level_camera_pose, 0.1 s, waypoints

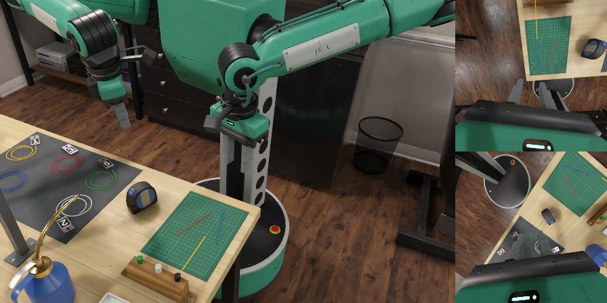R -226 467 723, 10 99 14, 34 10 -94, 28. L 29 493 605, 1 100 0, -75 1 66, 34. Camera 697, 1 61 79, 100 -2 0
R443617431510599514534510406028 L507623401501600500425501566034

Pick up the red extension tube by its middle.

R448618435516598515519512403028 L499630403500600500421500561034
